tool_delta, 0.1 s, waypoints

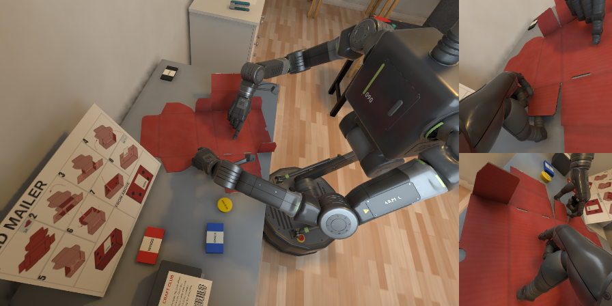R 120 731 624, 0 100 1, -37 1 -93, 75, tips 15 -14 122, 15 108 123, 6 44 74, -10 40 66, -21 39 59. L -9 736 428, -11 98 16, 55 19 -81, 26, tips 16 -18 107, 16 -75 108, 6 -43 75, -10 -40 66, -21 -39 60. Base. Camera 1503, 9 83 55, 99 -10 0

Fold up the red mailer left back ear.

R502499511499501498485t499506502i501501499m500500500r500500500l500500499 L508478475500501502499t501499500i500498500m500499500r500500499l500500500 B500500499
